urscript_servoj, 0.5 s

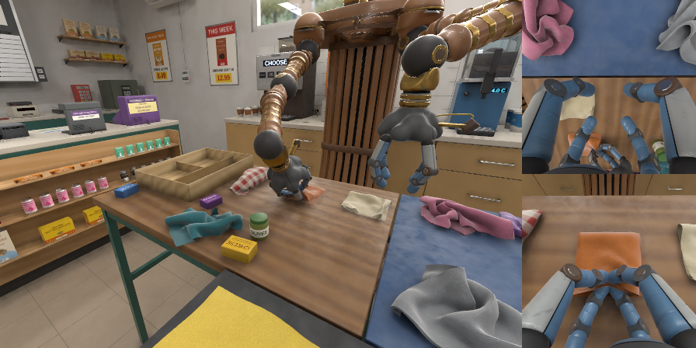R joints -6 68 -82 22 95 -109 -16, 667 1 29, -67 0 -74, 52 71 -47, 6, tips 0 -14 175, 12 -2 174, -1 12 174, -11 1 174. L joints 48 97 -110 94 96 -69 -91, 721 308 158, 0 0 -100, 71 71 0, 70, tips 0 45 178, 45 0 179, 0 -45 179, -45 0 178. Torso joints 386. Base. Camera 1377 333 391, -77 -53 -36, -56 83 -2
servoj([-0.1046, 1.1846, -1.4390, 0.3904, 1.6497, -1.9025, -0.2721]) # right
rq_move(247) # right
set_thumb([0.000, -0.014, 0.175]) # right
set_index([0.012, -0.002, 0.174]) # right
set_middle([-0.001, 0.012, 0.174]) # right
set_ring([-0.011, 0.001, 0.174]) # right
servoj([0.8365, 1.6979, -1.9237, 1.6470, 1.6744, -1.2105, -1.5855]) # left
rq_move(163) # left
set_thumb([0.000, 0.045, 0.178]) # left
set_index([0.045, 0.000, 0.179]) # left
set_middle([0.000, -0.045, 0.179]) # left
set_ring([-0.045, 0.000, 0.178]) # left
set_torso([0.386])
set_base([0.000, 0.000, 0.0000])

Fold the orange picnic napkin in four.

servoj([-0.0221, 1.1795, -1.4449, 0.5615, 1.6262, -1.8616, -0.1844]) # right
rq_move(221) # right
set_thumb([0.000, -0.024, 0.179]) # right
set_index([0.024, 0.000, 0.179]) # right
set_middle([0.000, 0.024, 0.179]) # right
set_ring([-0.024, 0.000, 0.179]) # right
